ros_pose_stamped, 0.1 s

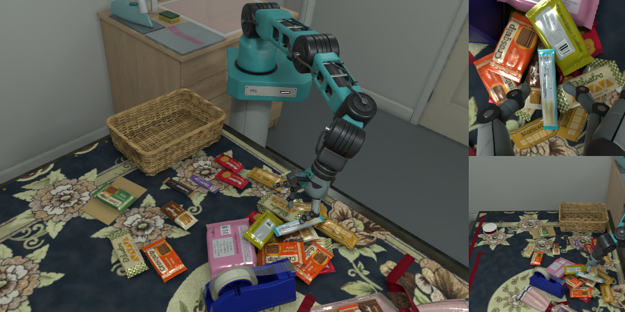R 700 57 110, 13 -32 -94, -91 -41 1, 38, tips 0 -27 122, 19 87 108, 0 26 123, -19 87 108. Camera 1337 -171 821, -76 7 -64, 3 100 7
pose: {position: {x: 0.6998, y: 0.0567, z: 0.1104}, orientation: {x: 0.826, y: -0.536, z: 0.145, w: 0.102}}
gripper: {position: 0.0378}
thumb: {thumb_x: 0.0000, thumb_y: -0.0270, thumb_z: 0.1217}
index: {index_x: 0.0193, index_y: 0.0868, index_z: 0.1078}
middle: {middle_x: 0.0000, middle_y: 0.0256, middle_z: 0.1233}
ring: {ring_x: -0.0193, ring_y: 0.0868, ring_z: 0.1078}

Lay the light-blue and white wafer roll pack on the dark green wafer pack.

pose: {position: {x: 0.6999, y: 0.0556, z: 0.0984}, orientation: {x: 0.826, y: -0.535, z: 0.145, w: 0.102}}
gripper: {position: 0.0381}
thumb: {thumb_x: 0.0000, thumb_y: -0.0268, thumb_z: 0.1211}
index: {index_x: 0.0193, index_y: 0.0871, index_z: 0.1083}
middle: {middle_x: 0.0000, middle_y: 0.0266, middle_z: 0.1230}
ring: {ring_x: -0.0193, ring_y: 0.0871, ring_z: 0.1083}
